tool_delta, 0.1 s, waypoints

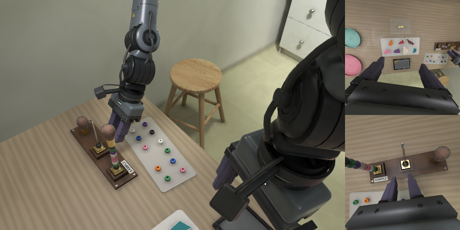R -162 695 603, -37 88 -29, -62 0 79, 30. L 95 384 197, -17 98 5, -44 -12 89, 94. Base. Camera 759, 0 71 70, 100 0 0

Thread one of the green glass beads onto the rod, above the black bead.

R459450472500500499500 L500500500 B500500500
